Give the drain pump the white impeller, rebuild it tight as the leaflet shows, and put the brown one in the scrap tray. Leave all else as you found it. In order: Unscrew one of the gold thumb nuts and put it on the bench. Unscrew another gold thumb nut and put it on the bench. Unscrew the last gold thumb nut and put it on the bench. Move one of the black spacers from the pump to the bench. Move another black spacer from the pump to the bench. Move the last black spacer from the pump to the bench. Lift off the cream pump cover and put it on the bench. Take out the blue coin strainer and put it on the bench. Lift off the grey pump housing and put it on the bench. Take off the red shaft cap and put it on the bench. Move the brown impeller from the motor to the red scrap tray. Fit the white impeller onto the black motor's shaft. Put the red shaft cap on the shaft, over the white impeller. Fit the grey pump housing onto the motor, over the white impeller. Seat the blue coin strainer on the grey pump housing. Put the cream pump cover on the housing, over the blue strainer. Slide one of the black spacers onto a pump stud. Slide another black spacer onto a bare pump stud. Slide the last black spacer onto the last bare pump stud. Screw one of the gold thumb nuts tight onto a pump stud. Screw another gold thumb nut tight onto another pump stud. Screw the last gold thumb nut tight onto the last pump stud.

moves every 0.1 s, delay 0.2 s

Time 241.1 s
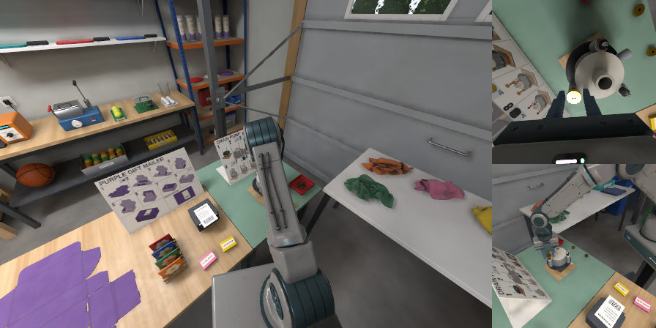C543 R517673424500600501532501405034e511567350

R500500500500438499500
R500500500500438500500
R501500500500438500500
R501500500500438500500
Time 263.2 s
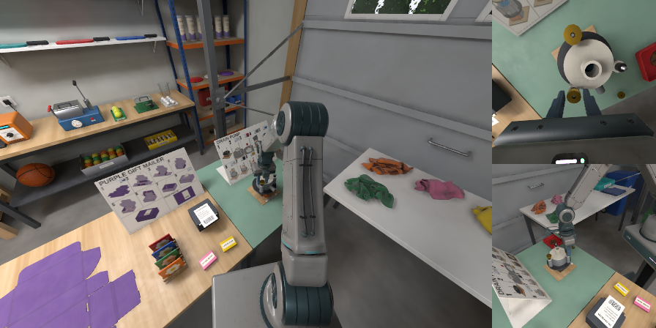C543 R521673399500600500594500534034e531551338

R500500499500437500500
R500500500500437500500
R500500500501436500500
R500500500501436500500
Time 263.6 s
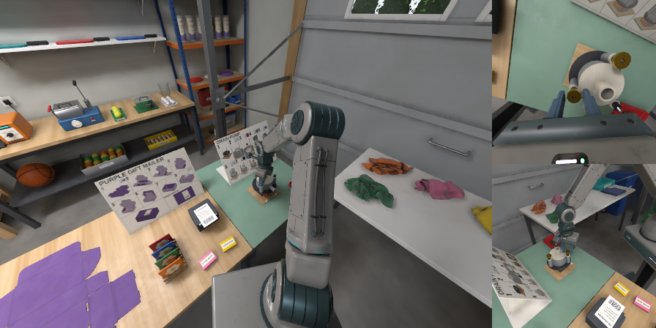C543 R521673398500600500533500595034e540553339

R500500500501437500500
R500500500500437500500
R500500500500438500500
R500499500501456500500
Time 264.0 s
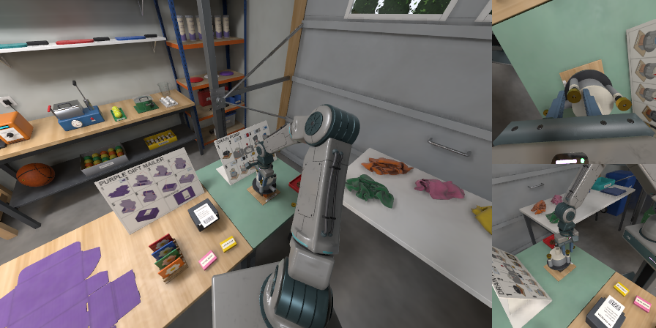C543 R521673399500600501447499585034e550556340

R500500500501480500466
hold
R500500500
hold
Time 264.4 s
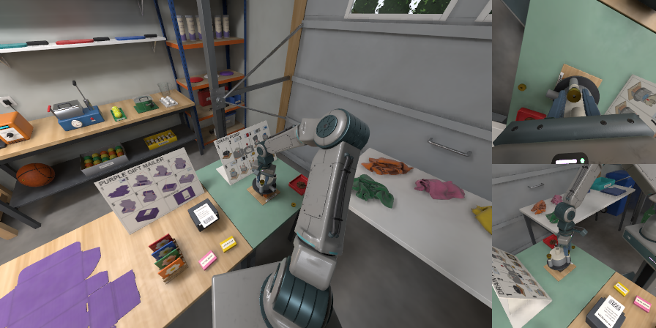C543 R521673399500600501407500538025e556559340

R500500500500502500500
R500500500500520500500e496498500
R500501500499544500500
R500501500499560500500
R500501500499564500500
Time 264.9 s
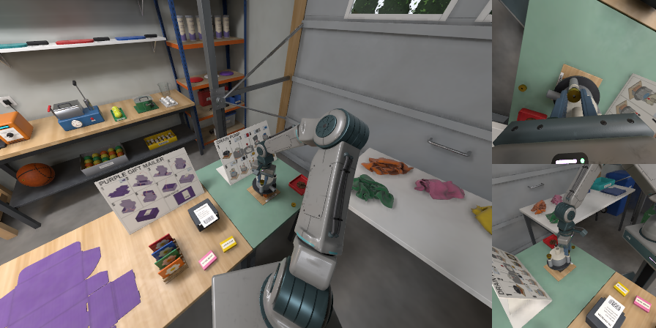C543 R521673399500600501411500546024e556559340

R500501500500564500500
R500501500500563500500
R500501500500563500500
R500501500499564500500
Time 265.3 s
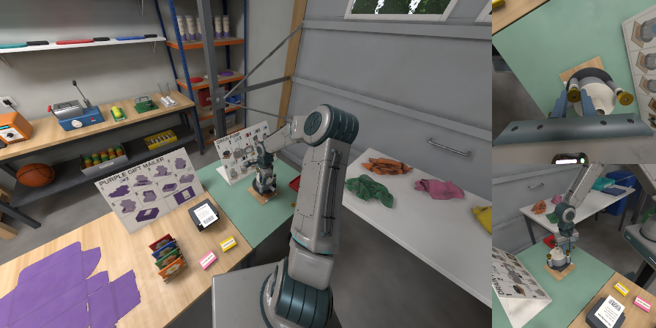C543 R521673399500600500478500597024e547555339

R500501500499564500500
R500501500499564500500
R500502500500564500500
R500502500500564500500
